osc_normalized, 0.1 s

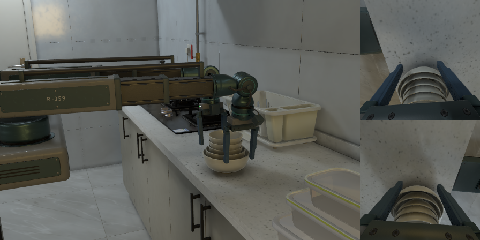R 667 -228 78, 0 10 -99, -100 0 0, 80. L 666 -33 78, 0 -11 -99, 100 0 0, 80. Camera 130 -1207 489, 32 91 -25, 94 -34 -3

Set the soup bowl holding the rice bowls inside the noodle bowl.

[0.000, 0.000, 0.000, 0.000, 0.000, 0.000, -1.00, 0.000, 0.000, 0.000, 0.000, 0.000, 0.000, -0.99]
